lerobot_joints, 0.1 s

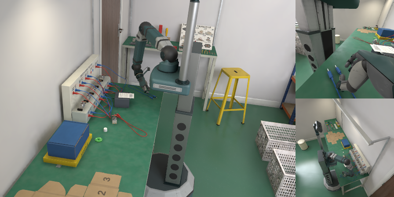R joints 48 69 101 60 -130, 208 -217 840, -59 -4 -81, -7 100 0, 16, tips 17 25 107, 17 69 108, 6 43 74. Torso joints 769. Base. Camera -120 1718 1824, 15 -87 -47, -97 -21 8
{"j1.pos": 48.1, "j2.pos": 68.7, "j3.pos": 100.6, "j4.pos": 60.5, "j5.pos": -129.6, "grip.pos": 17, "thumb_x.pos": 17.1, "thumb_y.pos": 25.2, "thumb_z.pos": 106.5, "index_x.pos": 17.3, "index_y.pos": 69.0, "index_z.pos": 107.6, "middle_x.pos": 6.1, "middle_y.pos": 43.4, "middle_z.pos": 74.2, "t1.pos": 769.2, "forward.pos": 0.0, "left.pos": 0.0, "turn_left.pos": 0.0}

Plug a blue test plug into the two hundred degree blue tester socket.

{"j1.pos": 48.4, "j2.pos": 68.9, "j3.pos": 101.1, "j4.pos": 59.7, "j5.pos": -129.7, "grip.pos": 17, "thumb_x.pos": 17.2, "thumb_y.pos": 25.0, "thumb_z.pos": 106.5, "index_x.pos": 17.3, "index_y.pos": 69.0, "index_z.pos": 107.6, "middle_x.pos": 6.1, "middle_y.pos": 43.4, "middle_z.pos": 74.3, "t1.pos": 769.1, "forward.pos": -0.2, "left.pos": 0.0, "turn_left.pos": 0.0}
